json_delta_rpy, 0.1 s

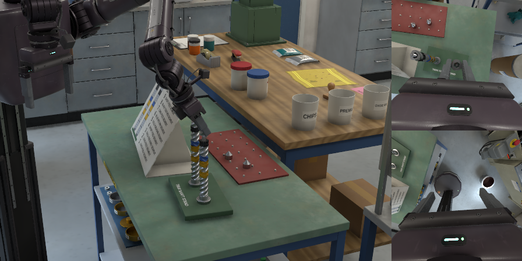R 396 -201 468, 0 0 -100, 0 -100 0, 110. L 541 230 265, 26 42 -87, 85 -53 0, 26. Base. Camera 1398 -1026 924, -53 75 -40, 82 58 0

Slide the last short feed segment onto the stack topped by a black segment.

{"left": {"position": {"x": 0.0, "y": 0.3, "z": -3.7}, "grip": 0.14}}
